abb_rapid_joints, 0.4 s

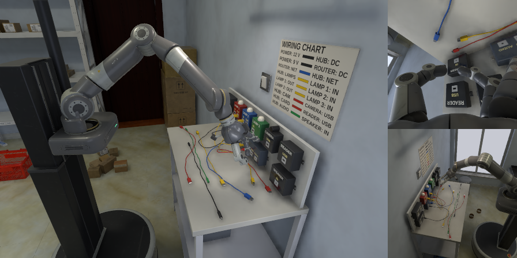R joints -26 49 -48 97 54 31 -125, 760 -129 158, 47 -18 -87, 43 90 4, 22, tips 0 -24 158, 30 125 157, 0 22 160, -30 123 158. Torso joints 780. Camera 507 -860 671, 4 89 -45, 100 -4 -1
MoveAbsJ [-26.2,48.7,-47.9,96.8,54.1,31.2,-124.9], vmax, fine, tool0;
g_MoveTo 22.1;
Set_thumb [0.0,-23.6,158.0];
Set_index [30.3,124.7,156.9];
Set_middle [0.0,21.8,160.1];
Set_ring [-30.3,123.4,158.2];
Set_torso [779.9];

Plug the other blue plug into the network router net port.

MoveAbsJ [-17.3,54.9,-42.4,93.6,63.2,27.0,-130.7], vmax, fine, tool0;
g_MoveTo 22.3;
Set_thumb [0.0,-23.5,158.1];
Set_index [30.3,124.6,157.0];
Set_middle [0.0,21.7,160.2];
Set_ring [-30.3,125.5,156.2];
